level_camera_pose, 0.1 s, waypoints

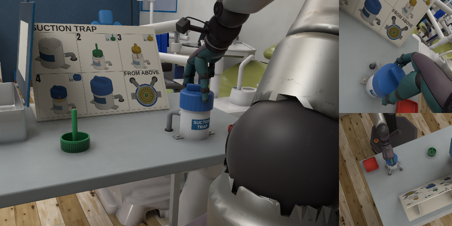R 81 192 833, 1 100 0, -35 0 94, 82, tips 15 -4 125, 24 93 125, 6 94 125, -10 40 58, -21 40 53. Camera 312, 1 29 96, 100 -5 0
R520548458501600500465500594082t500500500i500500500m500500500r500500500l500500500

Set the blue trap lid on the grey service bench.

R520548458499600500424500565068t500518502i499488501m500491500r499501498l500501498
